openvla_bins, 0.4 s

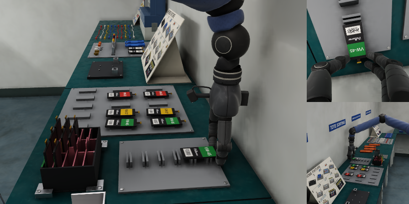R 162 115 730, 1 91 41, 13 -41 90, 42, tips 0 -33 177, 15 32 179, -15 31 178. Camera 416, 0 -92 -39

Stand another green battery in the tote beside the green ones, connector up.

126 121 125 128 128 128 40 128 132 126 128 124 127 128 125 127
